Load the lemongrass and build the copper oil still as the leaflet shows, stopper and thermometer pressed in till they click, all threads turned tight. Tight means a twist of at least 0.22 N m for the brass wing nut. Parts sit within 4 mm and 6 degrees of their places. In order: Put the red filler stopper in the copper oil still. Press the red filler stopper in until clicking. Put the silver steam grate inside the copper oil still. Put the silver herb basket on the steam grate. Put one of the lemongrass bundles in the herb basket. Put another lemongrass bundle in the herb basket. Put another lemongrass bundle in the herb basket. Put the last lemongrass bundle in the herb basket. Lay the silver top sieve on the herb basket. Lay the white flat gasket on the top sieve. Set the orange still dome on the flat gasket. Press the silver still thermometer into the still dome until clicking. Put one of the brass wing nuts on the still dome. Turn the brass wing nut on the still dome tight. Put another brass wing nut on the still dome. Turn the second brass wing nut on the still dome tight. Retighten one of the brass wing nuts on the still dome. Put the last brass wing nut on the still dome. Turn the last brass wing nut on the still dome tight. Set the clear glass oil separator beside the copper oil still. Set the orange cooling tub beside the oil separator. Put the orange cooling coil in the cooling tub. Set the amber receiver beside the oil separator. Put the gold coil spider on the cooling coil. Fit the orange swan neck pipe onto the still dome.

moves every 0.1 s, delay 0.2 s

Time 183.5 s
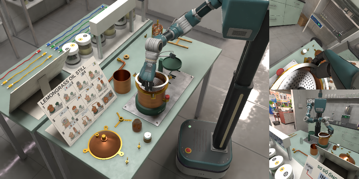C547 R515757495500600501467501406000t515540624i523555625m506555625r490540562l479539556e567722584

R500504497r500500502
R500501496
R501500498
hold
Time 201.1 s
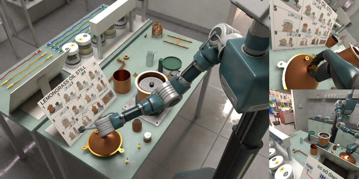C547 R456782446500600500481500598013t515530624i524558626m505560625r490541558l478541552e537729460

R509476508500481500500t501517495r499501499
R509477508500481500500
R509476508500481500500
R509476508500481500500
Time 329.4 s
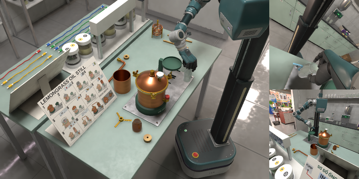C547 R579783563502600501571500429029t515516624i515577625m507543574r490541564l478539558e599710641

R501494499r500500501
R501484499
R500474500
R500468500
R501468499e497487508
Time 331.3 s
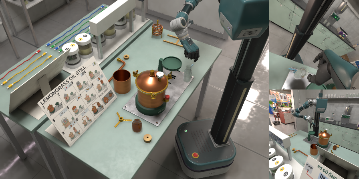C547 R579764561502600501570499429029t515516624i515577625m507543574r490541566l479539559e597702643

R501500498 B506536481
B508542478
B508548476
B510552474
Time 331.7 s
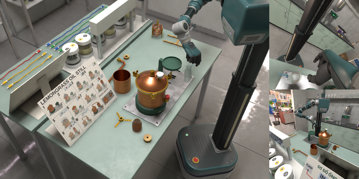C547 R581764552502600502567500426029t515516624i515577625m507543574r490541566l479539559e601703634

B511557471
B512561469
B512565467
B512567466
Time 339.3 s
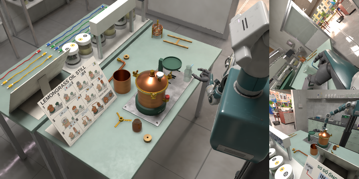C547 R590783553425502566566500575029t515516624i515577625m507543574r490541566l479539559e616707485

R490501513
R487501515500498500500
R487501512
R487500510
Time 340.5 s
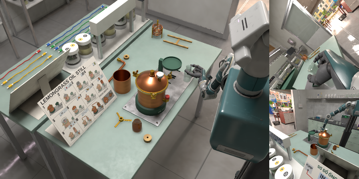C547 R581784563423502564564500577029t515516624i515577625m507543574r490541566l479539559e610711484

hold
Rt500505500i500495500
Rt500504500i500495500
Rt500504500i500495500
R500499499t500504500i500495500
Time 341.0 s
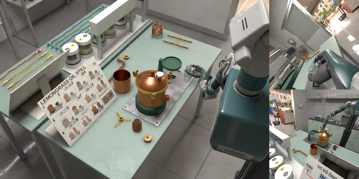C547 R581784563423502564564500577023t515520624i515573625m507543574r490541566l479539559e610711484

Rt500501500i500498500
Rt501505499i501494499m500500499r500500499l500500499
Rt500508498i501492498m500500497r500500497l500500497
Rt500510498i501490498
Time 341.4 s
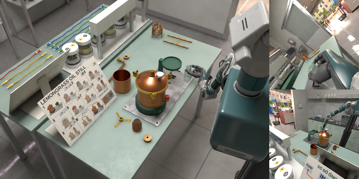C547 R581784563423502564564500577019t515522625i515570626m507543574r490541566l479539559e610711484

Ri501490498m500500497r500500497l501500497
Rm500500497r500500497
Rm500500497l501501498
Rt501510498m500500497r500500497l500500498
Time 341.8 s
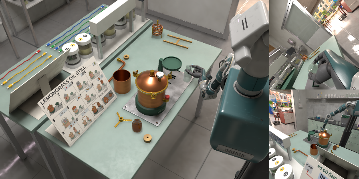C547 R581784563423502564564500577017t515523624i515569626m507543570r490540562l479539556e610711484

Ri501490497m500500497l500500498
R499498497i501489497m500500497r500501497l500500498
R495495496m500500497l500501498
R490494494t501511498
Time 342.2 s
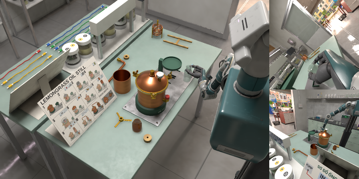C547 R581784563423502564564500577017t515523624i515568625m507544566r490540559l479540553e610711484

R484496491500501500500m500501498r499501498l500501499
R481499488
R480499488t501512498i502488498m500501499r500501499l500501499
R480499489r500501499
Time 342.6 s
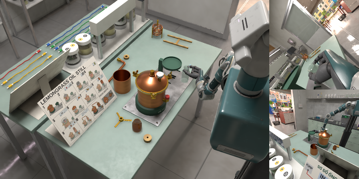C547 R575783560424503565565500576018t515523624i515568625m507544563r490542556l478541551e609709486

R481499489500501500500i502488497
R484499490
R489499493
R494499496
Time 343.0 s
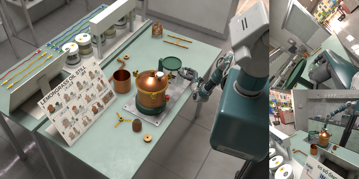C547 R567783556425503566566500575018t515524624i515568625m507545563r490543556l478542551e607710486

hold
R500499498
hold
hold
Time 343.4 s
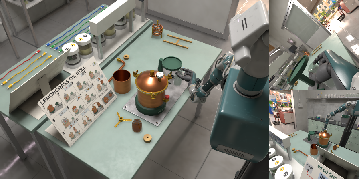C547 R565783555425503566566500575018t515524624i515568625m507545563r490543556l478542551e607710486

hold
R496498502500502499500
R492498504500504499500
R490499505501503500500
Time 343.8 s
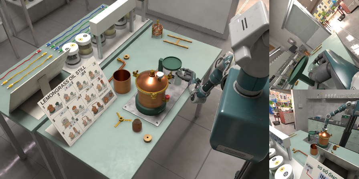C547 R565783555425503566566500575018t515524624i515568625m507545563r490543556l478542551e607710486

R490499505
R490499505
R490498505
R490498505
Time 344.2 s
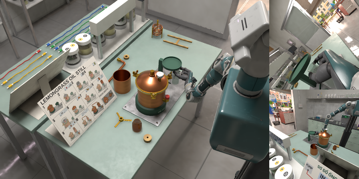C547 R560783558427503569569499573018t515524624i515568625m507545563r490543556l478542551e603712485

R490499505
R491499505
R491499505
R494500503
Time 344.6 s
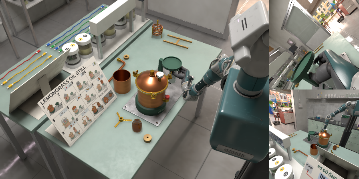C547 R556783561427503569569499573018t515524624i515568625m507545563r490543556l478542551e600713484

R496502501
hold
hold
hold
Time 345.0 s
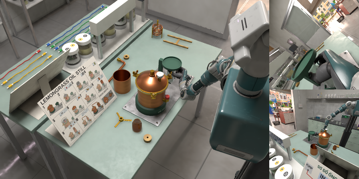C547 R554784563427503569569499573018t515524624i515568625m507545563r490543556l478542551e597715483

hold
R501499498
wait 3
Rt501506499i501494499
Rt499500500i500500501
Rt500499500i500501500
Rt500498500i500501500
Rt500498500i500502499
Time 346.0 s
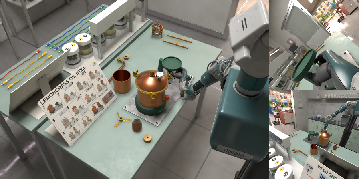C547 R554784563427503569569499573019t515523625i515570626m507545563r490543556l478542551e597715483

Rt500497500i500502500
Rt500495500i500507500m500499504r500500503l500499503
Ri500506500m500499506r500499503
Rm500500507r500498507l501498506
Rm500500506r500499504l500499503
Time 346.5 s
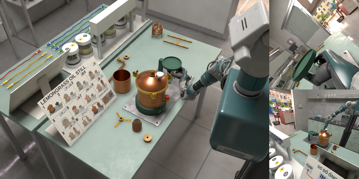C547 R554784563427503569569499573027t515517625i515576626m507544566r490542558l478541553e597715483

Rm499500505
Rr500500502l500500502
Rm500500502
Rr500500502
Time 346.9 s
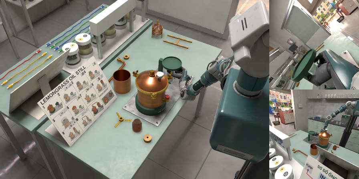C547 R554784563427503569569499573029t515516625i515578625m506544573r490541562l478540556e597715483

Rr500500502l501500502
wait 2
R510498490r500499501
R519498481
R525498477
R526498476
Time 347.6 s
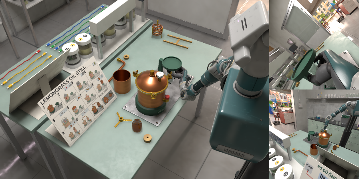C547 R556784560427503569569499573029t515516625i515578625m506544574r490540566l479540559e601713484

R526497475
R524497474499500502500
R516497466496499506500
R508496457493497511500
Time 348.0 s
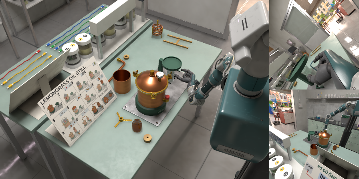C547 R567783550427503569569499573029t515516625i515578625m506544574r490540566l479540559e610709485

R498495450490496516500
R491495447488495519500
R487494446487495521500e505496501
R487494446486496521500
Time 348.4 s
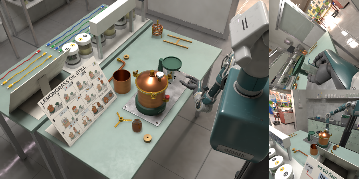C547 R568782532425498566564520574029t515516625i515578625m506544574r490540566l479540559e616706486

R486493446486496521500
R486493446486496520500
R484492446486496520500
R481490447485496520500
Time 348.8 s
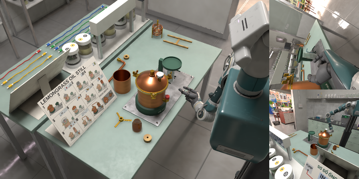C547 R563779512423489563551549571029t515516625i515578625m506544574r490540566l479540559e617705486

R477488451485497520500
R473486455485497520500
R468483459485498520500
R463480463485498520500
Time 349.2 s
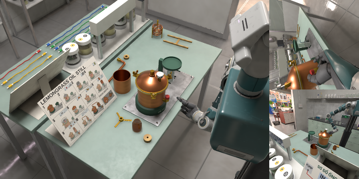C547 R555775490425480563529575559029t515516625i515578625m506544574r490540566l479540559e618709483

R460478466485499520500e487511495
R459477467484499519500
R459476468484499518500
R459474469484499518500
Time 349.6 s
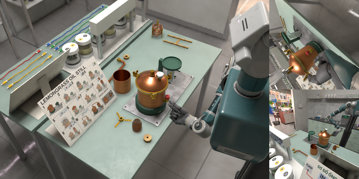C547 R540767474431473567503592540029t515516625i515578625m506544574r490540566l479540559e614714480

R459471470483500517500
R460470471482500516500
R460469472482500515500
R460468473482500514500
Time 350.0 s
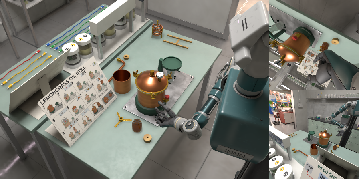C547 R523756462438473573477596517029t515516625i515578625m506544574r490540566l479540559e607720476

R461466474481500513500e471513488
R461465475481501512500
R462465477482501511500
R464466478483500510500
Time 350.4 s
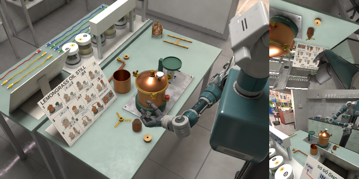C547 R506743451443481580457590491029t515516625i515578625m506544574r490540566l479540559e596727470

R470471482485500508500
R477476486488500506500
R485484490492500504500
R492490494495500503500
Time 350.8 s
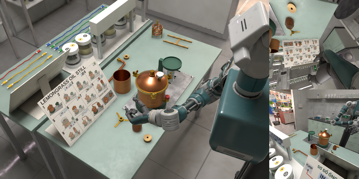C547 R490729443447494584445578470029t515516625i515578625m506544574r490540566l479540559e582732462

R497495497
hold
R500500498
hold
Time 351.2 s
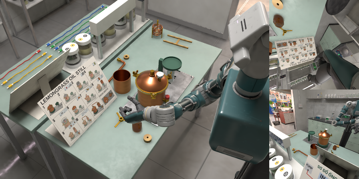C547 R486725441447499585441572464029t515516625i515578625m506544574r490540566l479540559e577733460

hold
Rt500497501i501504501m500500505r500500501
Rt500488501i502513501m499503521r500498511l501498506
Rt500479500i504521500m498525542r498513541l501500526
Rt500477498i505520499m498548543r496539553l497523545
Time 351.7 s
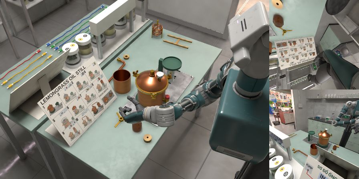C547 R485725441447499585441572464030t515515625i515579626m506544575r490540566l479540559e577733459

Rt500483497i504513498m499556526r497565539l491558537
Ri502507498m500533509r500547515l493558516
Rm500518500r501524500l497540496
Rr501511498
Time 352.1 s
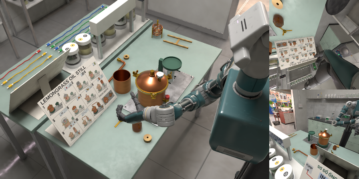C547 R485725441447499585441572464089t515491624i520602625m504588625r487577622l475563607e577733459

Rr500508498l500507497
B500499500
B502495499
B504489497
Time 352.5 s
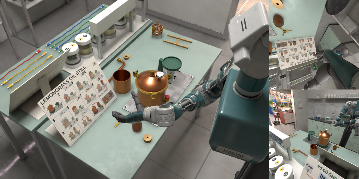C547 R485725441447499585441572464096t515488623i521606624m504606625r488605622l472603603e577733459

B506483496
B507478495
B509472494
B510467492
